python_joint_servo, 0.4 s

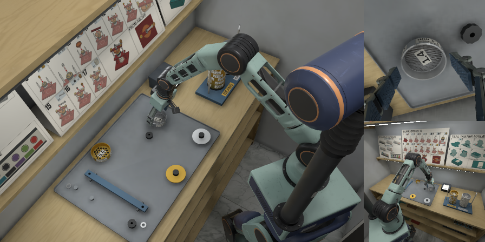R joints -30 53 2 88 -5 24 4, 565 331 51, 22 13 -97, -53 85 -1, 91. Torso joints 386. Base. Camera -323 571 1252, 55 -22 -81, -37 -93 0
arm.servo_j([-0.529, 0.925, 0.040, 1.530, -0.088, 0.426, 0.067])
arm.gripper.move(0.091)
torso.move(0.386)
base.move(0.000, 0.000, 0.000)

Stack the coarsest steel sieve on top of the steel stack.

arm.servo_j([-0.533, 0.960, 0.037, 1.524, -0.089, 0.397, 0.071])
